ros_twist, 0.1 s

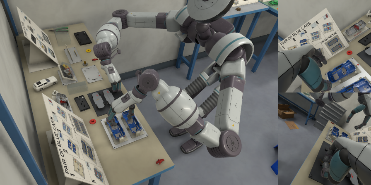R 666 -70 22, -4 3 -100, 3 100 3, 0, tips 24 48 134, 28 68 136, 9 54 84. L 757 242 143, 0 0 -100, -100 -1 0, 60, tips 21 -17 153, 34 -98 155, 10 -98 154. Base. Camera 1028 878 998, -35 -62 -70, -90 44 5

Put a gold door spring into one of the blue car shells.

right_twist: {linear: {x: 0.089, y: 0.053, z: 0.062}, angular: {x: 0.00, y: 0.00, z: 0.00}}
right_gripper: {position: 0.000}
right_thumb: {thumb_x: 0.000, thumb_y: 0.000, thumb_z: 0.000}
right_index: {index_x: 0.000, index_y: 0.000, index_z: 0.000}
right_middle: {middle_x: 0.000, middle_y: 0.000, middle_z: 0.016}
left_twist: {linear: {x: 0.000, y: 0.000, z: 0.000}, angular: {x: 0.00, y: 0.00, z: 0.00}}
left_gripper: {position: 0.061}
left_thumb: {thumb_x: 0.000, thumb_y: 0.000, thumb_z: 0.000}
left_index: {index_x: 0.000, index_y: 0.000, index_z: 0.000}
left_middle: {middle_x: 0.000, middle_y: 0.000, middle_z: 0.000}
cmd_vel: {linear: {x: 0.000, y: 0.000}, angular: {z: 0.00}}
